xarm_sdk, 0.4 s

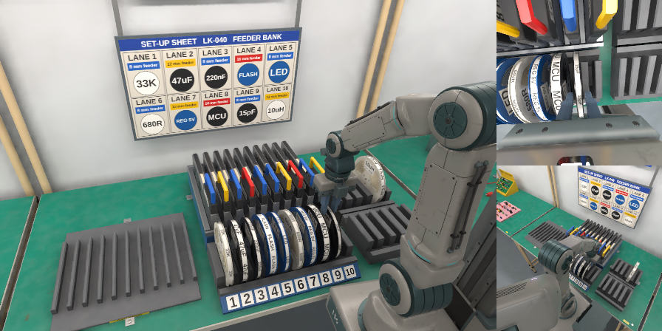R 116 -312 156, 0 0 -100, -99 -11 0, 23. Base. Camera 507 362 827, -17 -80 -58, -98 19 3
arm.set_servo_cartesian([116.0, -311.5, 155.7, 179.9, -0.2, -84.0])
arm.set_gripper_position(174)
base.move(0.0, 0.0, 0.0)

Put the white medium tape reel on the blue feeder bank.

arm.set_servo_cartesian([90.9, -332.6, 227.1, 179.9, -0.2, -84.0])
arm.set_gripper_position(213)
